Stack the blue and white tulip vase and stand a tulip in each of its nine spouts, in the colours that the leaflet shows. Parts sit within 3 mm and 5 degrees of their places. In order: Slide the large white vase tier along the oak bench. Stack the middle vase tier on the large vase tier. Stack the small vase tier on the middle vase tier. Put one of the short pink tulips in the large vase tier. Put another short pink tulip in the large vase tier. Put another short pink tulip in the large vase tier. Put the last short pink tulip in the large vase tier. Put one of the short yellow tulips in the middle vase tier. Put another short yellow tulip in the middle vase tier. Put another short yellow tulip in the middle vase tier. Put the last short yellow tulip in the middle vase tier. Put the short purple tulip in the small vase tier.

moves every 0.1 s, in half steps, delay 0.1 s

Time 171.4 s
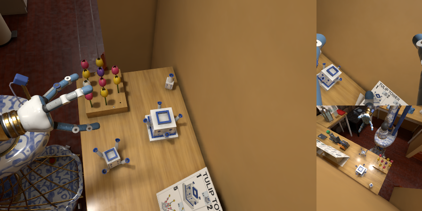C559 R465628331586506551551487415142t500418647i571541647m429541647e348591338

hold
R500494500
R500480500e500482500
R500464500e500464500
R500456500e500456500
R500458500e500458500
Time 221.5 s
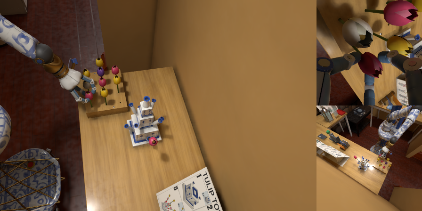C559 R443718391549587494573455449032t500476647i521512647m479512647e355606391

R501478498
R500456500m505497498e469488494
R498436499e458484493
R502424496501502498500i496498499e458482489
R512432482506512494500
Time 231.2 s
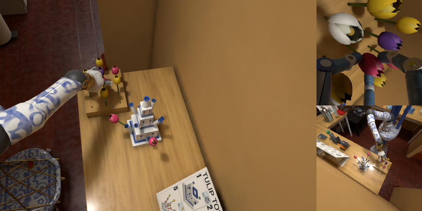C559 R456712408519579559560443556031t500478647i521512646m479512647e413632303

R500426500500502500500t500503499e483470489
R502416501498506499500e480458496
R504410500495510497500t500504499i495497498m505497498
R509406500491516495500m506497498
R511400501490520493500i494497498
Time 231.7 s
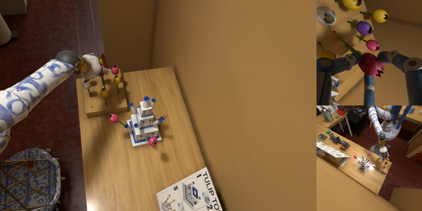C559 R457688408525580554564444553031t500478647i521512646m479512646e406618304

R512398502489524492500e456424535
R514400503486526492500e458432543
R523418503484528491500e465444552
R535438503485528490500
R549476502485530490500
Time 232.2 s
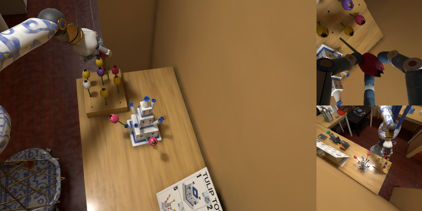C559 R463665408543583535571445544031t500478647i521512646m479512646e396601316

R561514501483530489500
R570546502483528489500
R572566501485526490500e537538566
R574572502488524489500e541552563
R572574502488524489500e538556564
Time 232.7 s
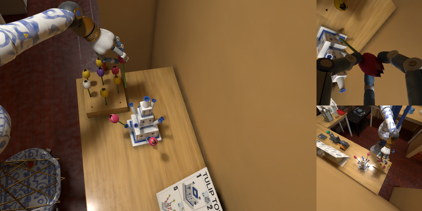C559 R482676407555582511577444532031t500478647i521512646m479512647e403608334

R558568498489520492500
R546560491492514493500
R528550486
R512540486
R503522490
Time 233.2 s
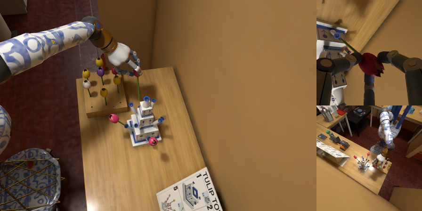C559 R493691405559580500578443526031t500478647i521512646m479512647e409618342

hold
R500502500
hold
R500504500
R499514493499500497500
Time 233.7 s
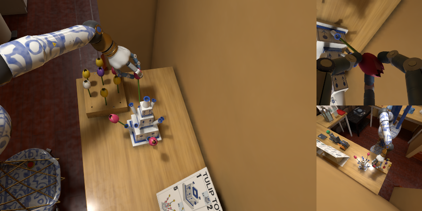C559 R493692404560580500577442526031t500478647i521512646m479512647e410618342

R500526488
R501526489
R502526488
R503526490498498499500
R502526492e509514496
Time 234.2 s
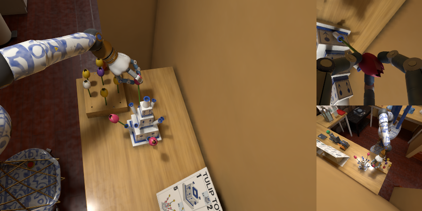C559 R494699401561579500576442527031t500478647i521512646m479512647e411619341

R502530492496500498500
R501534489496500500500
R502534492496500500500
R501530494496500498500
R500518496496500498500
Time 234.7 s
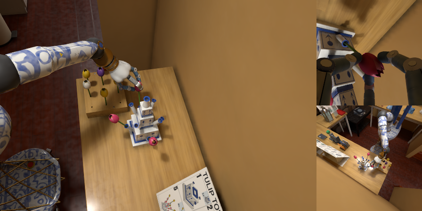C559 R495708399562579497576442530031t500478647i521512646m479512646e413624342

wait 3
Rt500502499i497499499m503498499
R501500498t500499500i500499500m500499500
Ri501500500m499500500
R498498499t500498500i501500500m498501500
R488486500t500497500i502501500m498501500
R479470500t500497500i502502500m497501500
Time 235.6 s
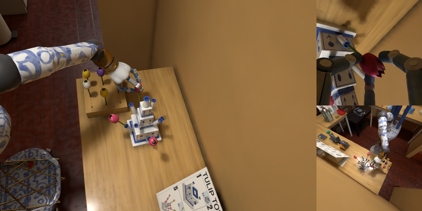C559 R494708399562579496576442530034t500477647i523513647m478514647e412622342

R470450500t500490500i507504500m493504500
R470436500t500487500i510506500m490506500e477458483
R482430499i508504500m492504500e479466484
R494432499e482472488
R498444499
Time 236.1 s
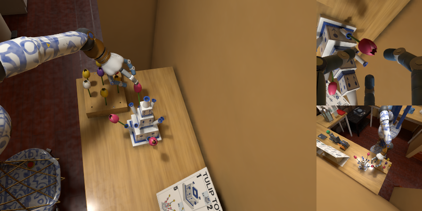C559 R488693399562578496575442530058t500463647i532518647m468519647e406612339

R500460500502502501500
R500480500
R500494500
hold
hold
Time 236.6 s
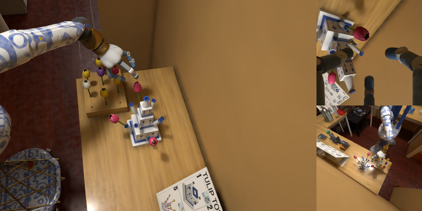C559 R488685399562579496576442529059t500462647i533519647m467519647e405610338

B502500500
B508502500
B515506500
B523509500
B530510500
B534511501
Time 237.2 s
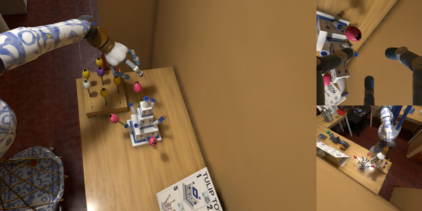C559 R495685404562579496576442529059t500462647i533519647m467519647e414610344

B536513501
B537514500
B536513500
B532511500
B527509500
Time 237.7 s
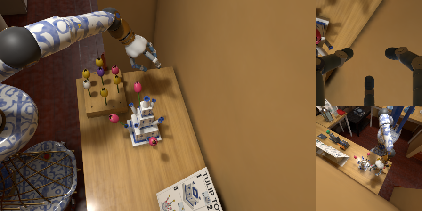C559 R513686415562579496576442529059t500462647i533519647m467519647e431610355

B520507500
B512505500
hold
hold
hold
